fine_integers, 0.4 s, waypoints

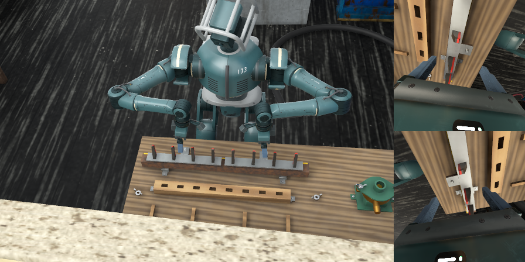R 347 -181 184, 0 -10 -100, 100 1 0, 104. L 341 178 184, 0 10 -99, -100 -1 0, 104. Base. Camera 1388 123 1589, -61 -14 -78, -13 99 -7
34684,-18107,18389,21618,21778,-1018,10382,34149,17780,18395,-21836,21544,1072,10383,0,0,0

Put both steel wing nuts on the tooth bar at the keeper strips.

39449,-22909,18693,23251,21157,109,6382,37761,23277,18599,-22963,21229,97,7983,-1,-2,0
